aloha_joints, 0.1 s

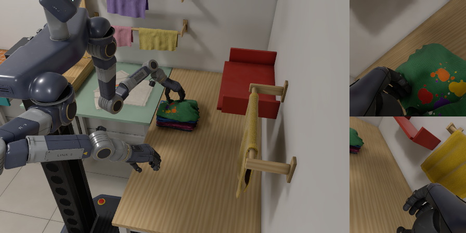R joints 92 103 -107 132 93 -23 -5, 358 -211 1113, 11 10 -99, 76 63 14, 30, tips 15 24 124, 21 69 125, 4 69 125, -13 70 122, -28 72 109. L joints 67 4 -3 92 39 -77 -66, 348 463 894, 10 0 -99, -99 0 -10, 40, tips 15 -19 124, 21 -74 125, 4 -74 125, -13 -75 122, -27 -77 109. Torso joints 718. Base. Camera 591 -945 1982, -13 75 -64, 99 17 0
[1.162, 0.076, -0.056, 1.598, 0.679, -1.339, -1.150, 0.42, 0.015, -0.019, 0.124, 0.021, -0.074, 0.125, 0.004, -0.074, 0.125, -0.013, -0.075, 0.122, -0.027, -0.077, 0.109, 1.613, 1.795, -1.873, 2.298, 1.618, -0.409, -0.094, 0.32, 0.015, 0.024, 0.124, 0.021, 0.069, 0.125, 0.004, 0.069, 0.125, -0.013, 0.070, 0.122, -0.028, 0.072, 0.109, 0.718, 0.000, 0.000, 0.000]

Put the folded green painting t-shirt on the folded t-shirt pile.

[1.162, 0.075, -0.054, 1.585, 0.682, -1.329, -1.161, 0.42, 0.015, -0.019, 0.124, 0.021, -0.075, 0.125, 0.004, -0.075, 0.125, -0.013, -0.074, 0.122, -0.027, -0.076, 0.110, 1.611, 1.795, -1.873, 2.297, 1.617, -0.409, -0.092, 0.32, 0.015, 0.025, 0.124, 0.021, 0.069, 0.126, 0.004, 0.070, 0.125, -0.013, 0.070, 0.122, -0.028, 0.072, 0.109, 0.718, 0.000, 0.000, 0.000]
